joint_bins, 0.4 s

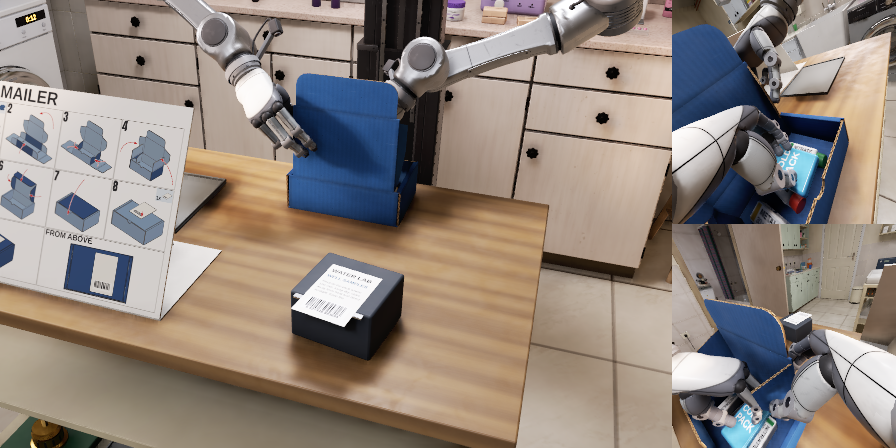R joints 60 48 -90 99 31 -14 97, 630 -19 935, -20 62 -76, 95 31 0, 43, tips 14 20 134, 26 80 136, 7 80 136, -11 43 72. L joints 51 46 -87 107 21 -34 63, 572 42 863, -2 -16 -99, -75 66 -10, 29, tips 15 -28 134, 25 -73 135, 7 -73 135, -10 -43 71. Torso joints 820. Base. Camera 1654 341 1410, -82 -24 -51, -29 96 1

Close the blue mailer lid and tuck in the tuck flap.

132 123 125 122 126 129 133 104 128 129 127 128 128 128 128 128 128 128 128 128 128 128 128 128 128 128 128 90 128 128 128 128 128 128 128 128 128 128 128 128 128 128 128 128
